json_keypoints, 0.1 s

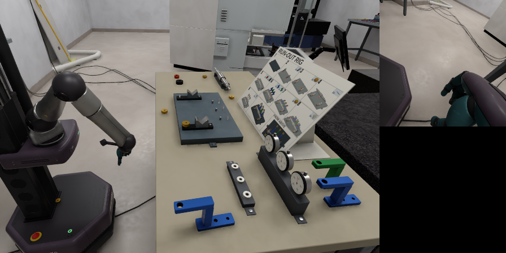R 348 11 529, -25 0 -97, 0 100 0, 28, tips 15 17 124, 15 76 126, 6 44 74, -10 40 66, -21 39 60. Base. Camera 509 -923 1331, 19 82 -55, 98 -20 4
{"arm": {"points": [377.8, 10.2, 645.7, 347.7, -13.3, 529.4, 347.9, 34.4, 529.5], "thumb": [14.9, 17.3, 124.3], "index": [15.1, 76.3, 125.6], "middle": [6.5, 43.5, 74.4], "ring": [-9.7, 39.9, 65.8], "little": [-21.4, 39.0, 59.5]}, "base": [0.0, 0.0, 0.000]}

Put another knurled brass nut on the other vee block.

{"arm": {"points": [362.7, 20.9, 586.4, 322.2, -3.4, 473.5, 322.4, 44.3, 473.3], "thumb": [15.0, 17.3, 124.3], "middle": [6.6, 43.6, 73.9], "ring": [-9.7, 39.9, 65.9], "little": [-21.4, 39.0, 59.9]}, "base": [-0.1, 0.0, 0.000]}
